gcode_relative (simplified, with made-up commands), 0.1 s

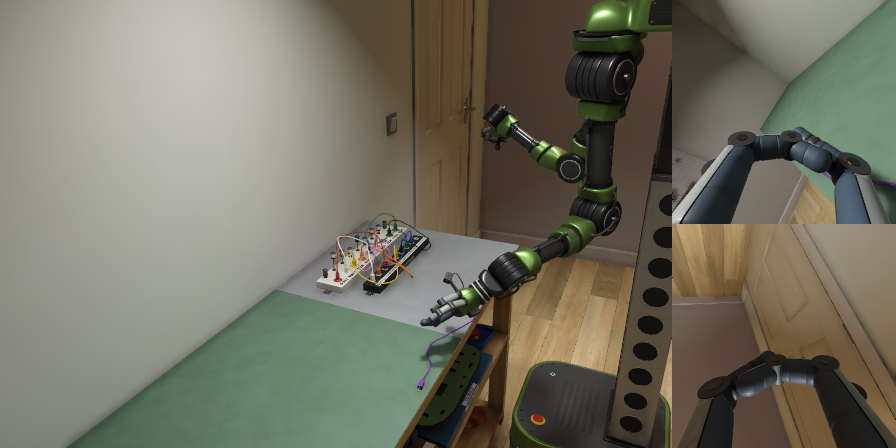R 533 -502 1064, 56 -65 -52, 83 48 28, 0, tips 0 -18 146, 12 -22 97, -12 20 146. L 348 651 923, 48 88 -3, 43 -27 -86, 0, tips 0 17 146, 12 21 97, -12 -20 147. Base. Camera -47 1650 1624, 50 -78 -39, -86 -51 -7

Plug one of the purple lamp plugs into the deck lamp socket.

T1 G91 G1 X0.0 Y0.0 Z0.0 A0.0 B0.0 C0.0 S0.5
T2 G91 G1 X-3.4 Y4.2 Z-7.0 A-2.6 B-1.9 C2.9 S0.0
